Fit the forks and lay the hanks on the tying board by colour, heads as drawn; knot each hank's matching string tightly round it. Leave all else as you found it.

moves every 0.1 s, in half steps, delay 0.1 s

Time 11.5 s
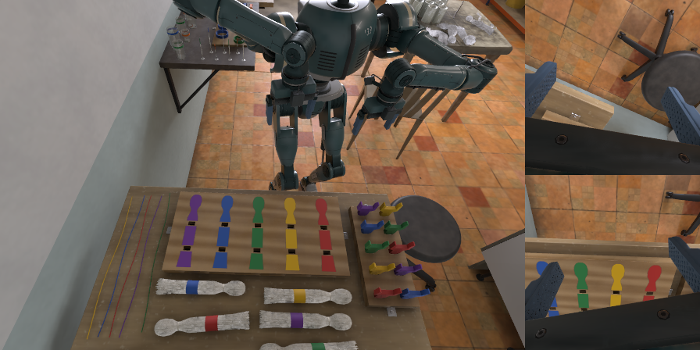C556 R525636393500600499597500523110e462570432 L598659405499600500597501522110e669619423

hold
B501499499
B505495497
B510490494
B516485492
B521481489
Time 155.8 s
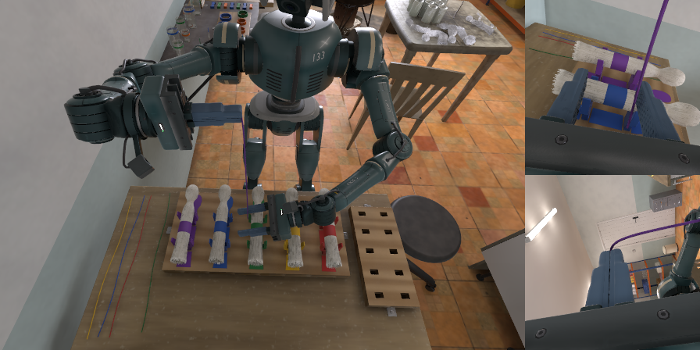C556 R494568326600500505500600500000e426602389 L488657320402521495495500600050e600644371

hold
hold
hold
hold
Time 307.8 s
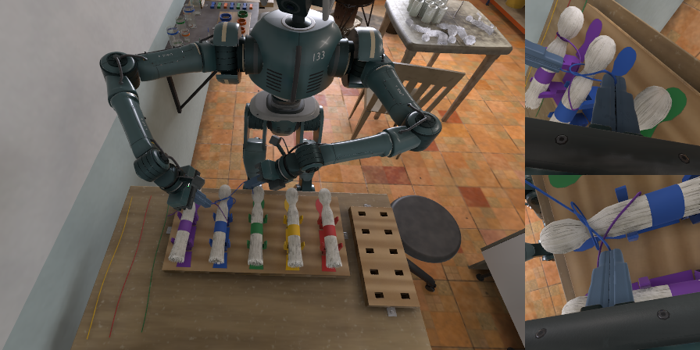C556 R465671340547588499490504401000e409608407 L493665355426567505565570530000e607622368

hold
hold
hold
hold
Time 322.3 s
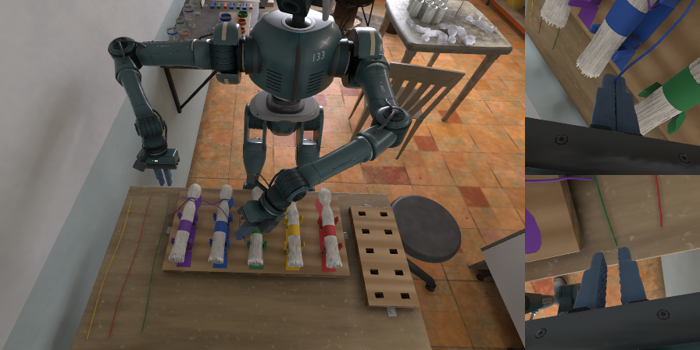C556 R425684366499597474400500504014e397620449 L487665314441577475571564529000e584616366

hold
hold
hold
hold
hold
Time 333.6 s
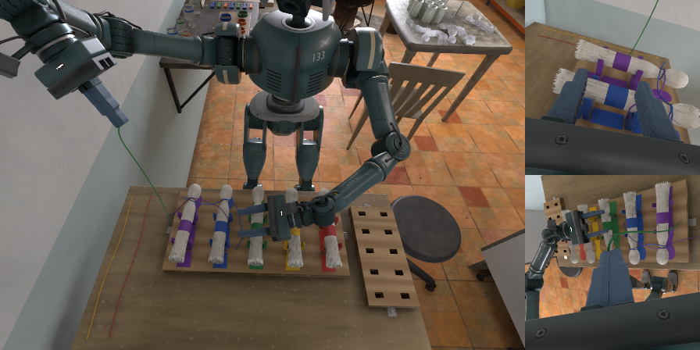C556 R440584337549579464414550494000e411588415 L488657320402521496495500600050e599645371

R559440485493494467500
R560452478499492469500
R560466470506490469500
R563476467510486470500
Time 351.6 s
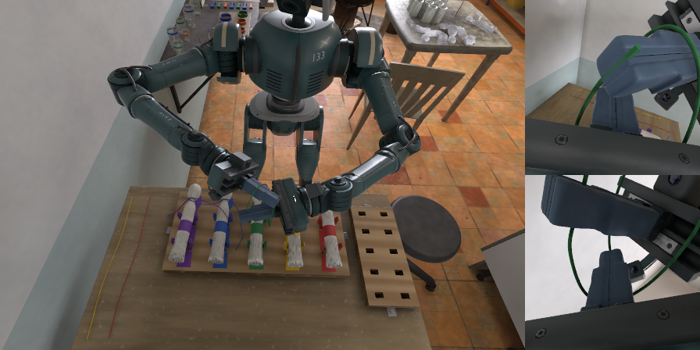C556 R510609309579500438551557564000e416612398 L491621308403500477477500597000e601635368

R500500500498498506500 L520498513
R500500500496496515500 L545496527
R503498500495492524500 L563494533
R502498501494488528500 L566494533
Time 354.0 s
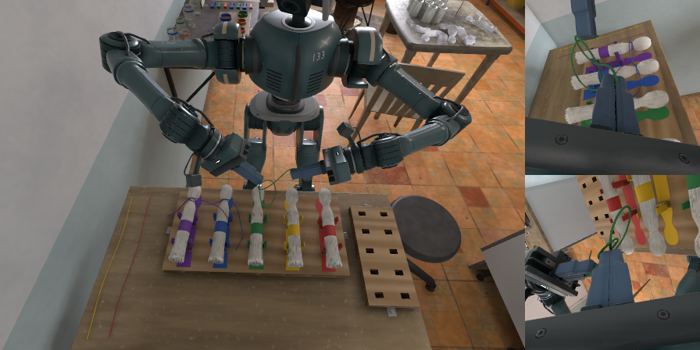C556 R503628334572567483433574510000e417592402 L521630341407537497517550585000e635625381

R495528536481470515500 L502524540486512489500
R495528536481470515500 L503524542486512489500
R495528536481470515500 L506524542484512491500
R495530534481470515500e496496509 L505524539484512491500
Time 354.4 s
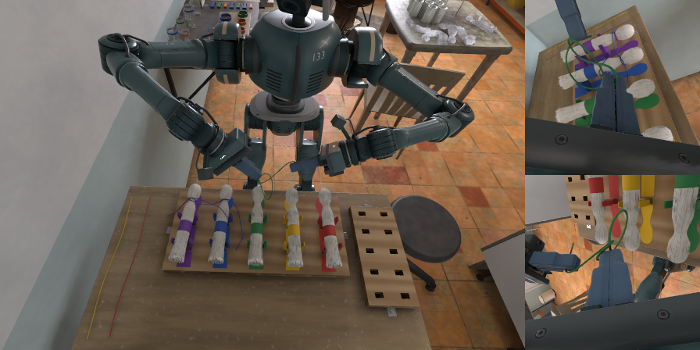C556 R502634341567573489426565483000e415594404 L522635349410544500528557577000e638625383

R494530531481470515500 L504524538487510490500
R495530529481470515500 L502524537487510490500
R495530529481470515500 L503526535484512491500e506488505
R495530526480470513500 L503526532484512491500e505490504
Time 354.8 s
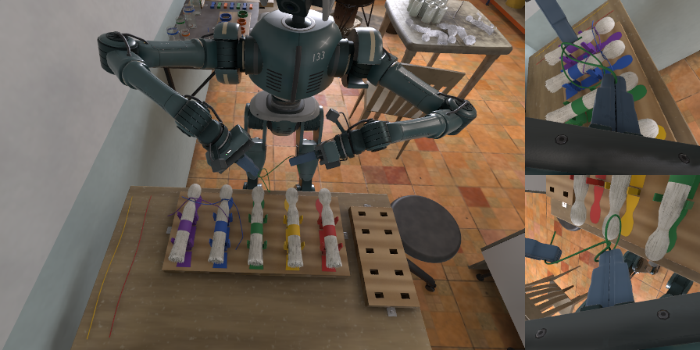C556 R501640348560579492426552458000e414594405 L523640358413550502538563568000e640625385

R494532528482468511500 L505526534486512492500
R494536528483466509500 L503530535488510493500
R495538526482466507500 L502532534488510493500
R495540524482466507500 L503532532488510493500
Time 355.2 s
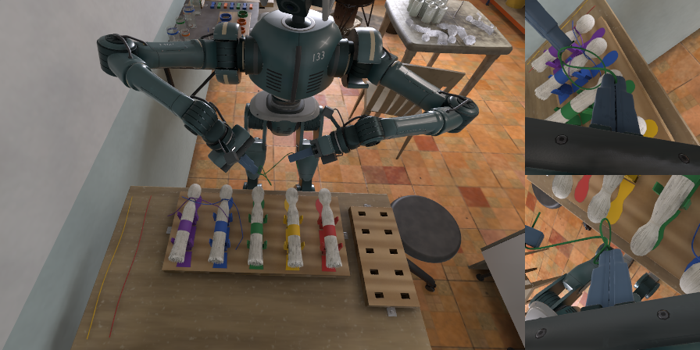C556 R500647354555583494435538435000e413596406 L524646365417555504547567557000e641624386

R493540522482466507500 L503532530488512493500
R494540521482466507500 L502534527489512492500
R494540518482466504500 L501534526489510492500
R493540515484466505500 L500532523489510494500
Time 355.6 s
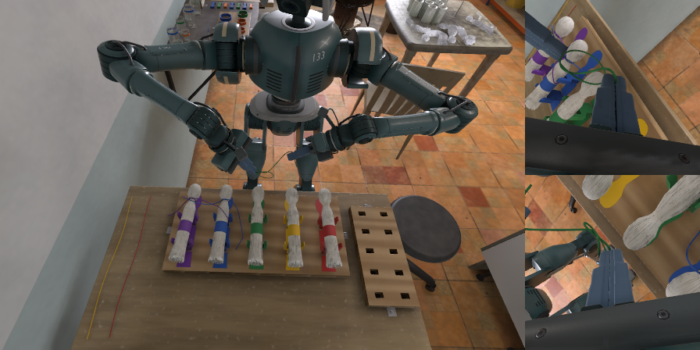C556 R498656359552585496452525416000e411600407 L525653371420560505555569547000e641625387

R493540515482466507500 L501532521489510494500
R493540515482466507500e498508499 L501534521488510493500
R493540515484466505500 L500532523488510493500
R495538514484468505500 L501530521489510494500
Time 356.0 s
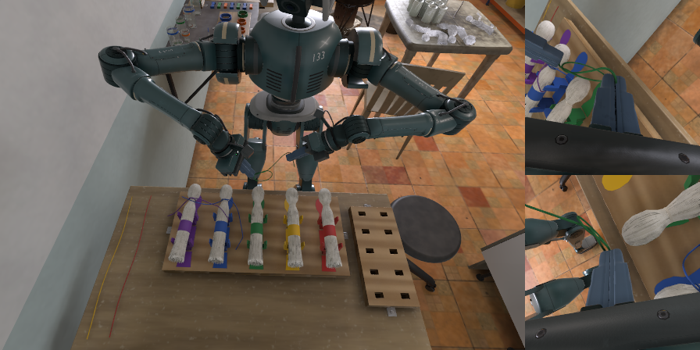C556 R497665362549587498475512404000e410603406 L525661376423564505561570536000e641627386

R496526509489480504500 L502520514494508495500
R496510505496492502500
hold
R500500500
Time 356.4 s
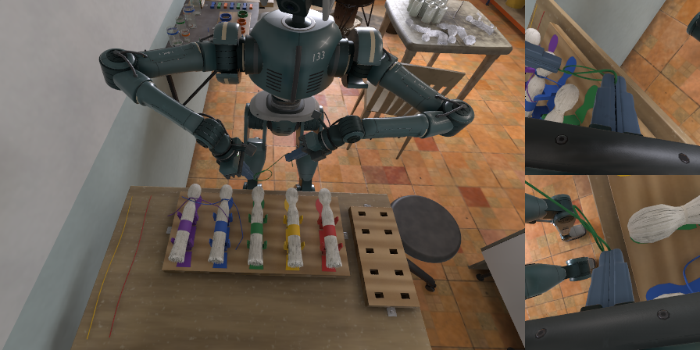C556 R496670364547588498490503401000e410605406 L525665379426567506565570529000e640628386

hold
hold
hold
hold
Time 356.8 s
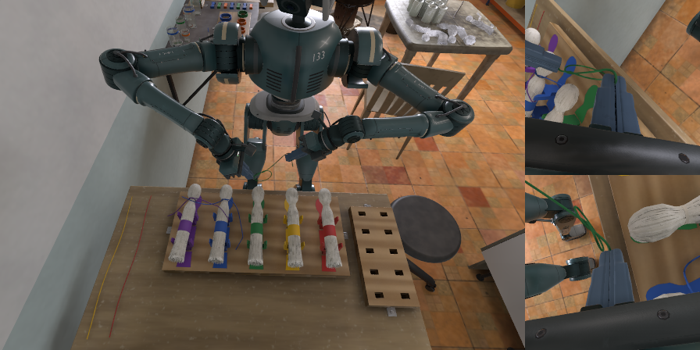C556 R496670364547588498490503401000e410605406 L525665379426567506565570529000e640627386

hold
hold
hold
hold
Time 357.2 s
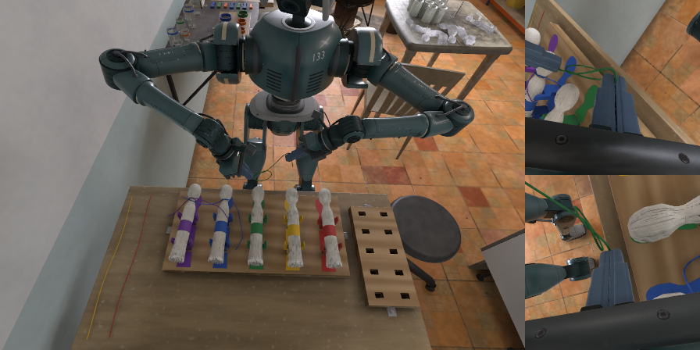C556 R496670364547588498490503401000e410605406 L525665379426567506565570529000e640627386

hold
hold
hold
hold
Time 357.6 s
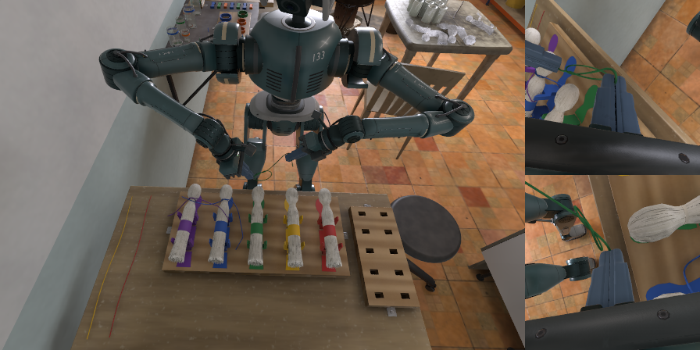C556 R496670364547588498490503401000e410605406 L525665379426567506565570529000e640627386

hold
hold
hold
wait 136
R493502477 L491504476
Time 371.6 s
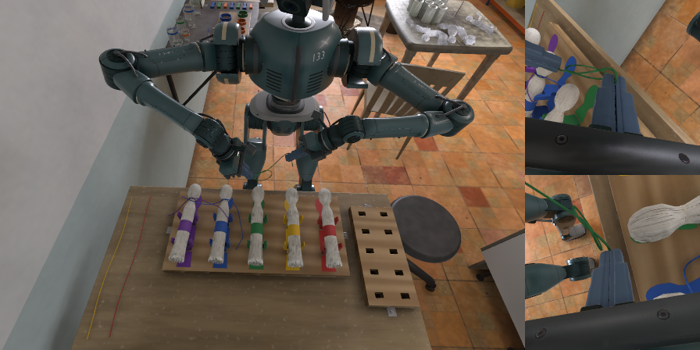C556 R496670364547588498490503401000e410605406 L525665379426567506565570529000e640627386

R484504452 L482506454
R480506440 L482506441
R487504437 L487504437e475498481
R493502437 L491500436
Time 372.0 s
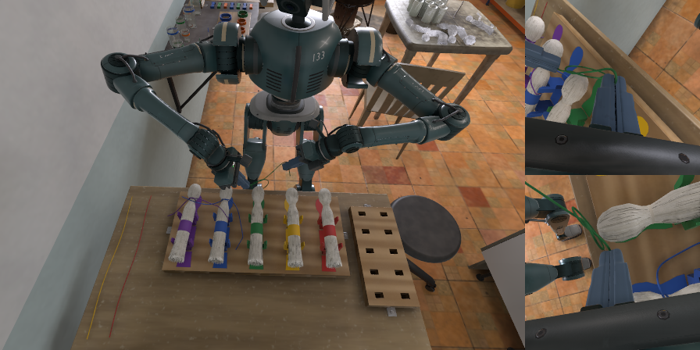C556 R493671354547588498490504401000e412606404 L522666369426567506565570530000e637629383

R496502436e523500470 L495500434
R496500439e526498469 L498500440
R499500449e521502476 L498500450
R500500470e514502485 L499500472
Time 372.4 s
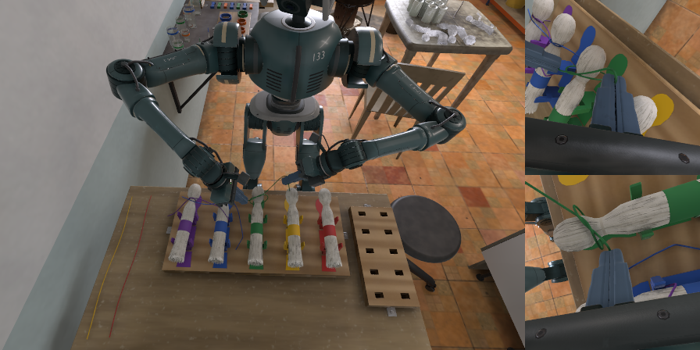C556 R492671341547588499490504401000e417607397 L521666356426567506565570529000e632629380

L500500490
hold
hold
hold
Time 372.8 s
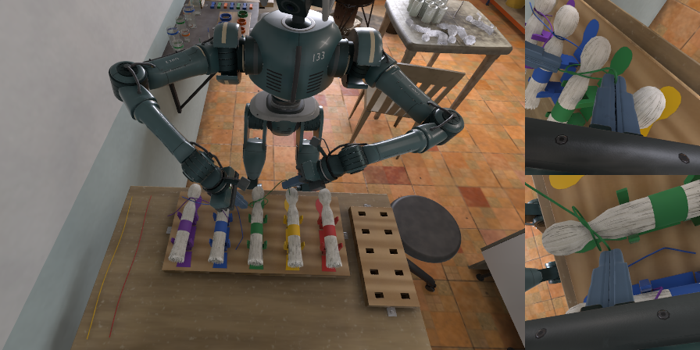C556 R492671339547588498490504401000e419607395 L521666354426567506565570529000e631629379

hold
hold
hold
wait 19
R479496511500500503500 L508500483499502494500
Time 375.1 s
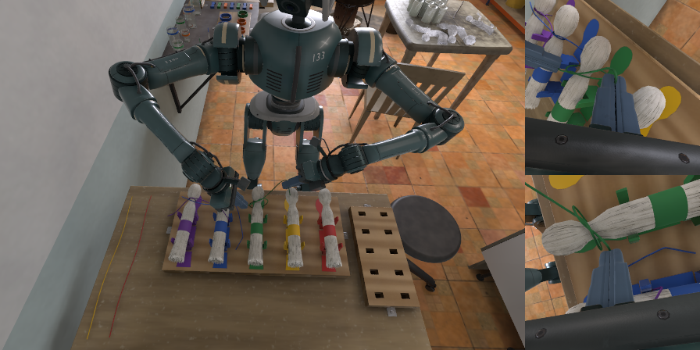C556 R492671339547588498490503401000e419607395 L521666354426567506565570529000e631629379

R455494523500500507500 L519500469498506489500
R434494527499500512500 L529504459497508480500
R424496527500500513500 L537510458497506475500
R421504518502500514500 L545520467496504472500
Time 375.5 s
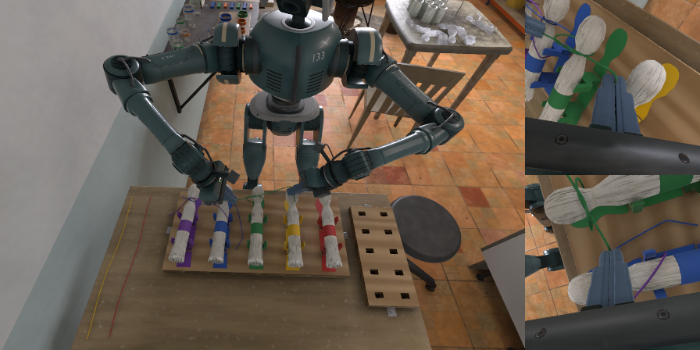C556 R482670343541591498490502401000e414606401 L525666347433574508573563526000e629627378

R427512510502500514500 L551526479496502472500
R452514501e489496517 L550530490498500476500
R477514500 L549530495498498483500
R493516500 L544530498500500487500
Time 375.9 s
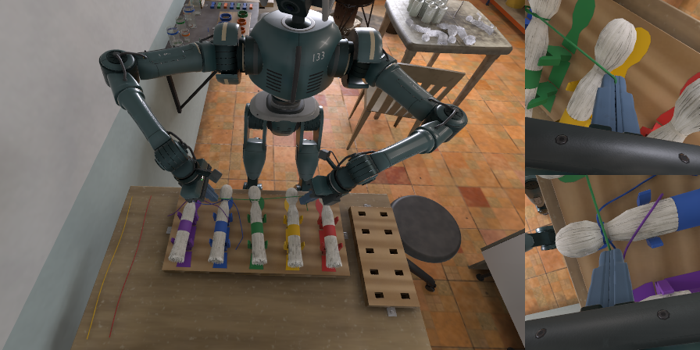C556 R469672345535594498489502401000e409606407 L535672343448585507584549523000e629624377

R494514501 L538526499498500489500
R493510500 L525516497
hold
L514502498
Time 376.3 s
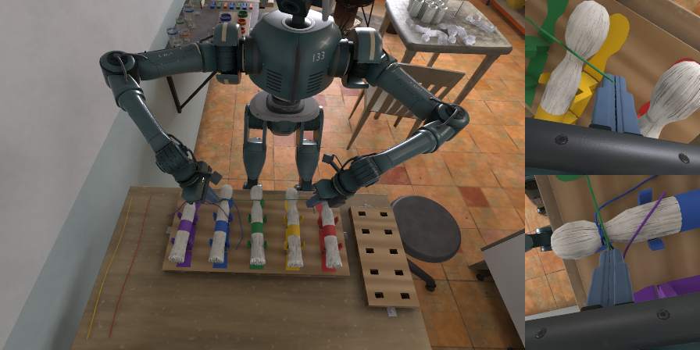C556 R470674345536593499490502401000e409607407 L540676343452588505586545523000e631624378

hold
hold
hold
hold
R487500500499502504514
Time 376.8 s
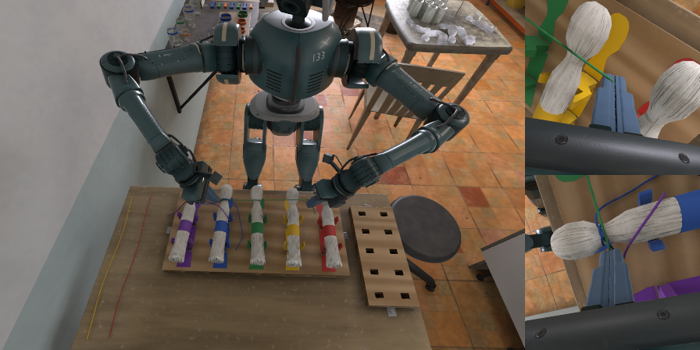C556 R470674345536593499490502401000e409607407 L540676343452588505586546523000e631624379

hold
hold
hold
R501498498 L496496499
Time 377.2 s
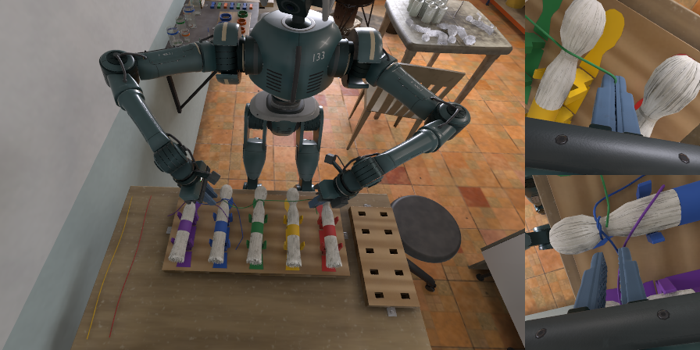C556 R468674345535594498489502401014e409607408 L542676343453588505586545523000e632624379

R500476500502500501500 L487476490498500499500
R493456502502504501500 L474456478496496499500
R471458508500518500500 L456448459494490498500e459466474
R449476514502530501500 L441454442491484496500
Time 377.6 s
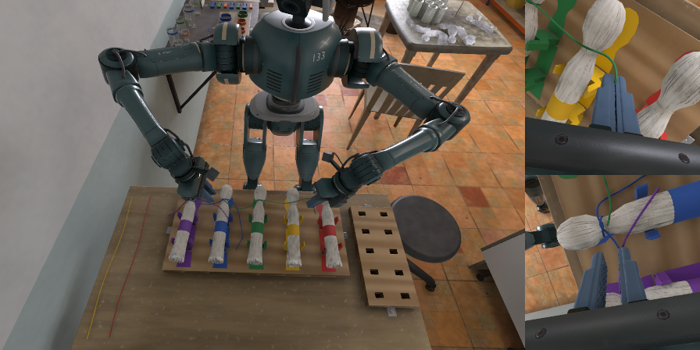C556 R467668345534594497487502401014e409605408 L538670339453588503586545524000e629622377

R434490517502536501500 L431472429488480493500
R433496519500538503500 L429490421486476492500
R434500520500538503500 L431500419487474490500
R435504519503536502500 L434500425487476490500
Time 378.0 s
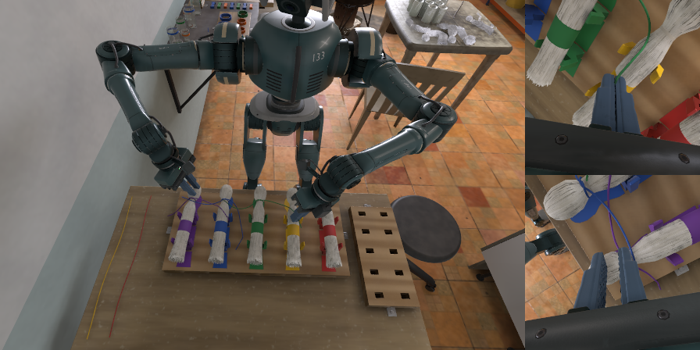C556 R453666349531594489461502408014e403607420 L524665324459591489584542534000e614616370

R434510517503536502500 L448500440489482492500
R435512519503536502500 L464500455491486496500
R437516520500536503500 L483500477
R435518519500538503500
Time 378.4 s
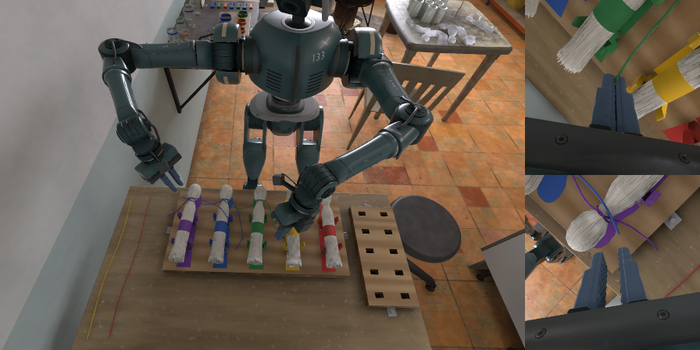C556 R439668353526595483437503422014e399611431 L514665313466591479582540542000e596614366

R435520519502538504500
R435522519502536504500
R435524519502536501500
R438524518502536501500
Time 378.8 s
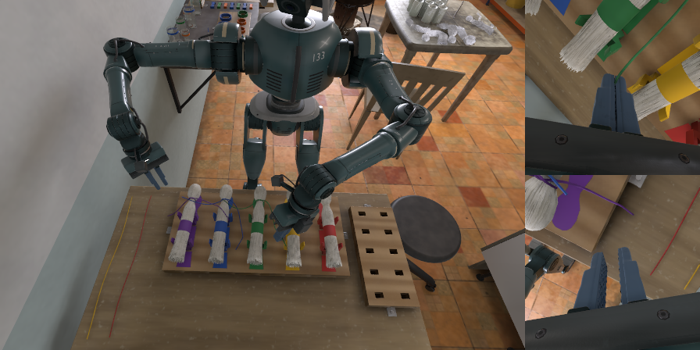C556 R425673357519596478418502442014e397616441 L514665313465591478581541542000e595614366

R438524518502538504500
R437526520502538504500
R435526519500538503500
R437526517500536503500
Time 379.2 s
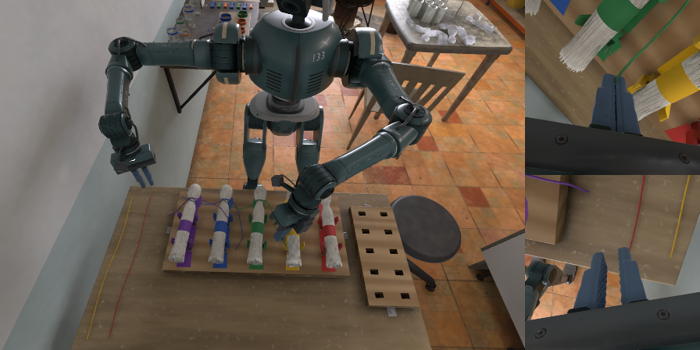C556 R412678362511596475406502467014e397620449 L514665313465591478581541542000e595614366

R437524520500536503500
R437524520503536502500e506516522
R441518518502534501500e502516517
R451510515500528503500
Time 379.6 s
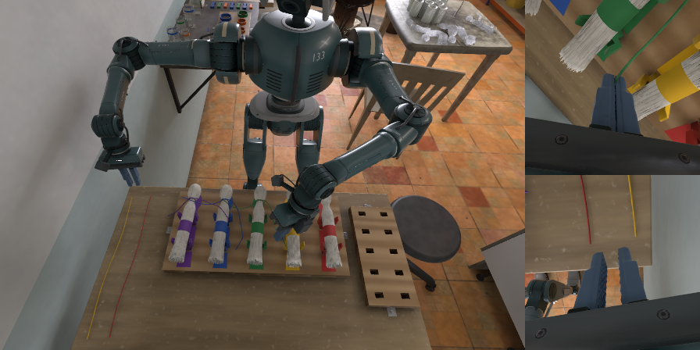C556 R398683366502596474400501494014e397623455 L514665313465591478581541541000e595614366

R470506513500516503500
hold
R498500499
hold
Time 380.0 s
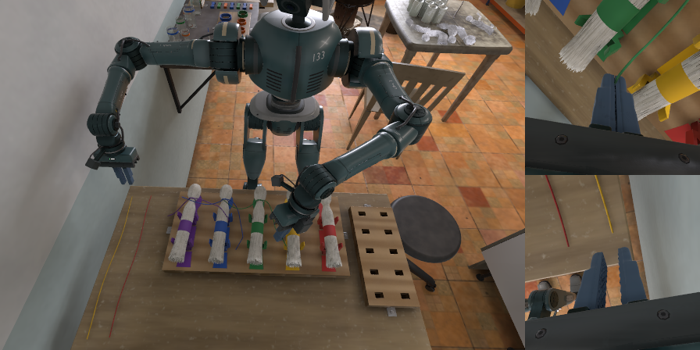C556 R393684368499596474400500504014e397624457 L514665313465591478581541542000e595614366

R500502497503500500500 L498500499500500500540
R500514487513498500500 L500500500500500500540
R498530473523496500500 L501496498500500500540
R497538465527496501500 L504474488500498500533
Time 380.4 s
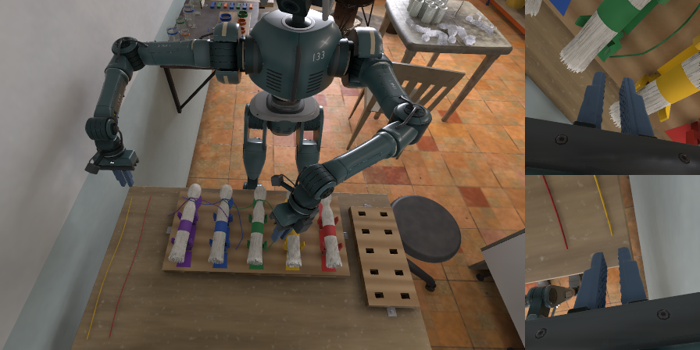C556 R393686366499598480400500503014e397622453 L514665313465591478581541541021e595614366

R497540465528494499500e506472396 L509450474
R499538472523494500500e511488413 L518438453500500500500
R501534483514498501500e510502444 L524442435
R499530492507500500500 L525454434
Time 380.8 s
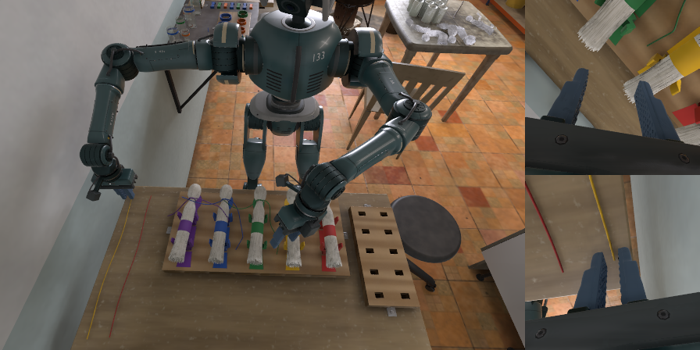C556 R392695359500600498400500499014e398616433 L516655305466591478581541542049e593611366

R500528497 L520472450
R500518500 L511488473
L503496490
L500500497
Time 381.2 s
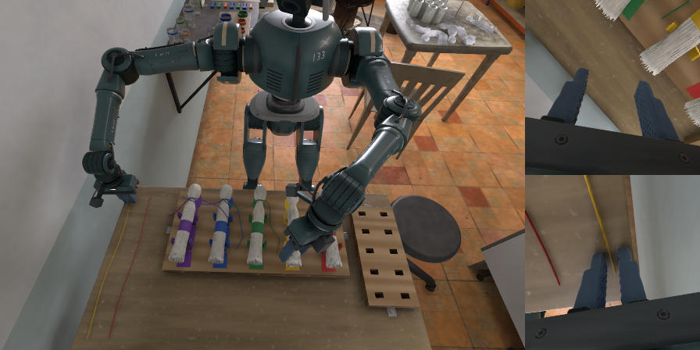C556 R392699358500600500400500499014e399617428 L520650296466591478581541542049e586609366

hold
R499506502500500500486
hold
hold
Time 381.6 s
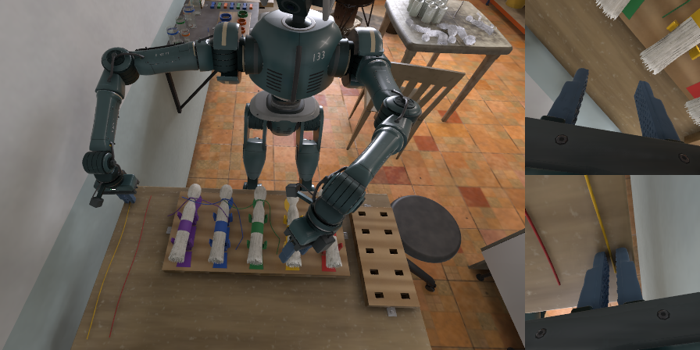C556 R392699358500600500400500499005e399617428 L520650296466591478581541542049e586609366

hold
R500502500 L497502500502500501500
R500486493 L487506510510494510500
R501464486 L475508519520486520500
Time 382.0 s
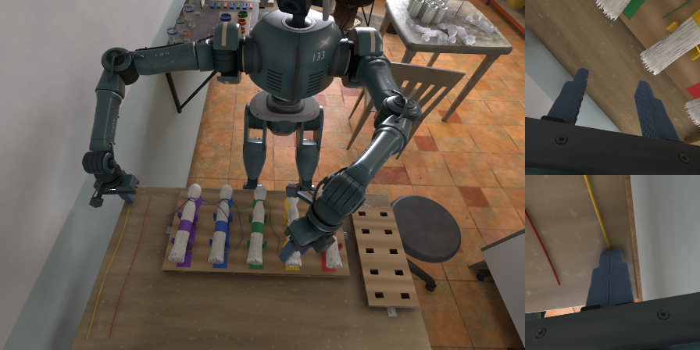C556 R392699358500600500400500499000e399617428 L519650297465591479580541543049e586609366

R502438484497500498500 L473508522523484525500
R501420486492500494500 L472508524525484527500
R500410490490502493500 L472508524525484527500
R500404493490502493500 L470508523523484525500
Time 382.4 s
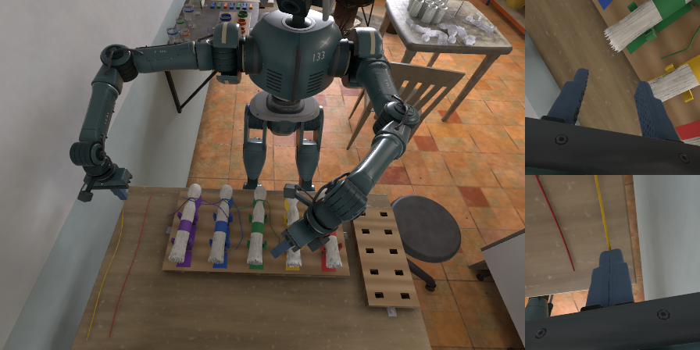C556 R392685355503600496400503499000e399616430 L513652301450586490567545559049e587613366

R500398493492502491500 L471508521523484525500
R499396494493502492500 L473508522525484527500
R499394494492502494500 L471508521525484527500
R499394494490502493500 L471508521523484525500
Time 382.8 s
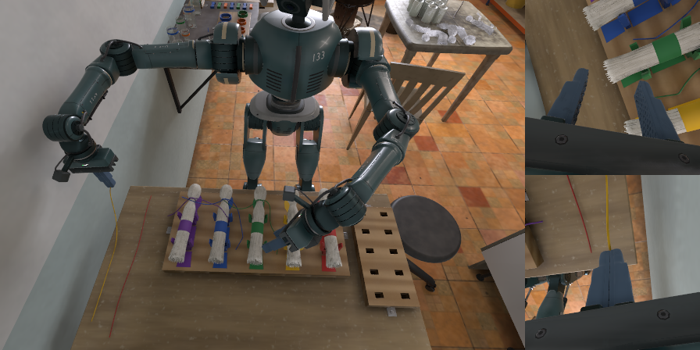C556 R392663354508599490400508501000e398613434 L507653306435576498550544575049e589618366

R499394492490502493500e503474492 L471506521525484524500
R501392488493502492500e508464483 L471506521525484527500
R505390484492502494500 L473506519525484527500
R509392482490502493500 L474506521523484525500
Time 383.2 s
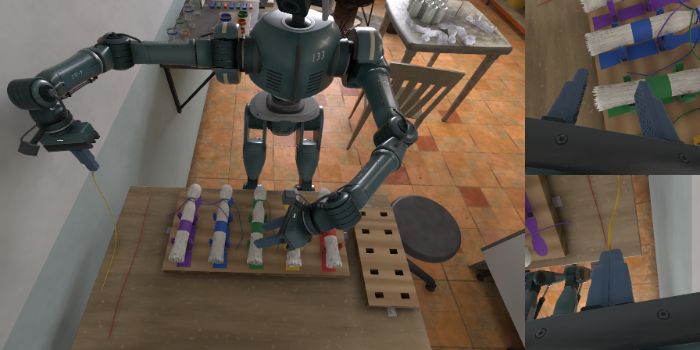C556 R393639352513598483401514501000e399608433 L501655311422563502532537587049e593626366

R513396477490502493500 L473504519523486525500
R518400473490502493500 L473506519525486527500
R525402467492502494500 L474506518525484527500
R532406464492500491500 L475504519523484525500
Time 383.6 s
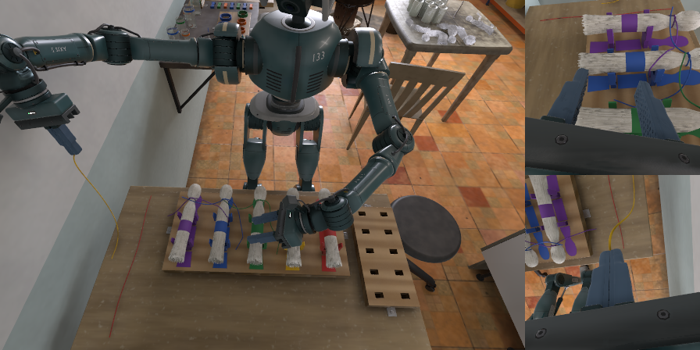C556 R396617347518595476402519502000e402600426 L496656315412547503516525596049e595634368

R541410463489500482500 L475506519523484525500
R545412464488498473500 L474506518523484525500
R553414470489498469500 L475504516525484524500
R561414476487496467500 L478504516523486523500
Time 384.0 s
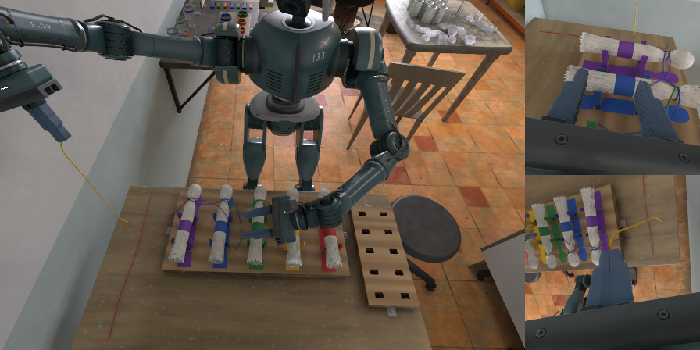C556 R405597339533589469406534499000e409591416 L490656319404529499501509600049e598643370

R568416484487496467500 L487502510513492515500
R574418489487498467500
R581424489488498466500
R584432489488496466500e502494501
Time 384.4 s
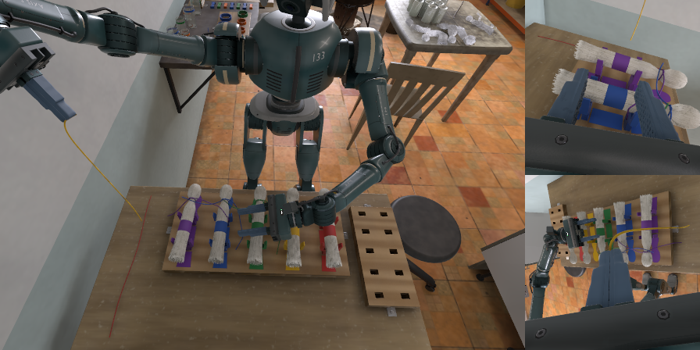C556 R420579336554575462417555492000e415585410 L488657320402521496496500600049e598649373

R585446481494494468500e510492490
R588458477501490468500
R593472470509488469500
R593484468510486470500
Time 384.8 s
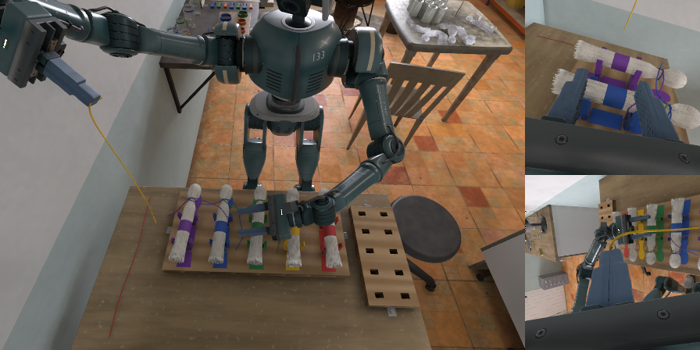C556 R439569332572560464433573487000e418583408 L488657320402521496496500600049e598649373

R592492472512486471500
R594498479512486471500
R601502489510486470500
R602504498510486470500
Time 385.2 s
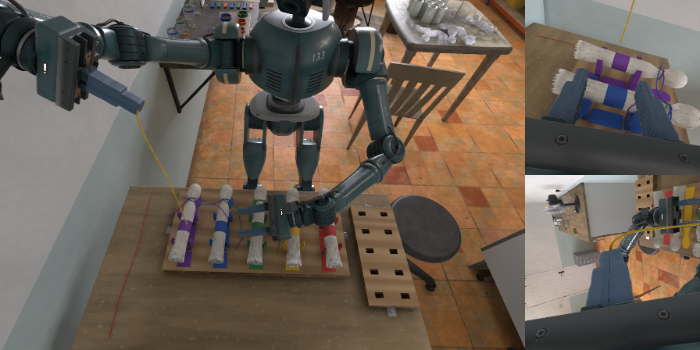C556 R459567327586545477451587488000e423585399 L488657320402521496496500600049e598649373

R597504501513486470500
R591504499512486471500
R582504497510486470500
R572502497510486470500e508528483
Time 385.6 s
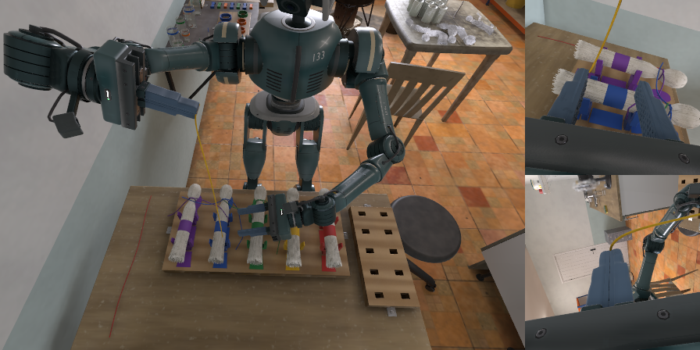C556 R480568326596527490472596492000e423593395 L488657320402521496496500600049e598649373

R560500498513486470500
R548500499512486471500
R536502499508488476500
R526504499505492484500
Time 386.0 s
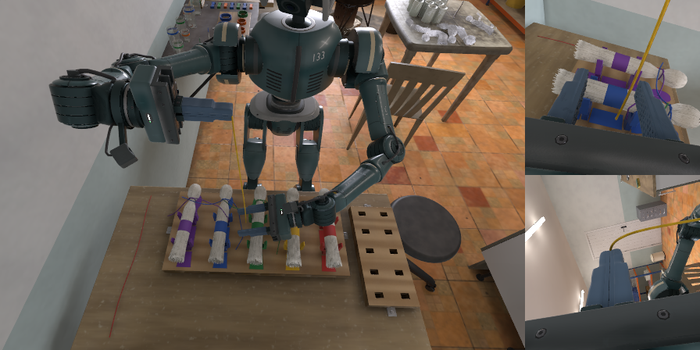C556 R492568326600506502494600498000e425599391 L488657320402521496496500600049e598649373

R513502500504496491500
hold
R500500500
hold
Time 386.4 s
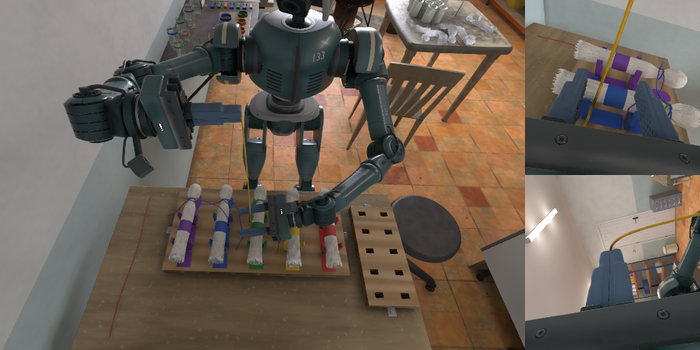C556 R494568326600500505500600501000e426602389 L488657320402521496496500600049e598649373

hold
hold
hold
hold
